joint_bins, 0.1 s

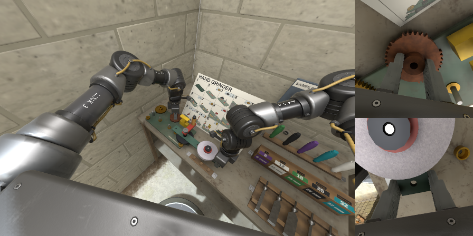R joints 95 16 -115 128 -68 -10 -41, 374 -135 61, -1 0 -100, 86 -51 -1, 40. L joints 94 4 -128 60 -57 21 -104, 635 139 38, 0 0 -100, -97 -25 0, 29. Torso joints 780. Base. Camera 127 16 623, 64 14 -76, 21 -98 0

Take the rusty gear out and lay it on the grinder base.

128 128 128 128 128 128 128 69 128 128 128 128 128 128 128 107 128 128 128 128
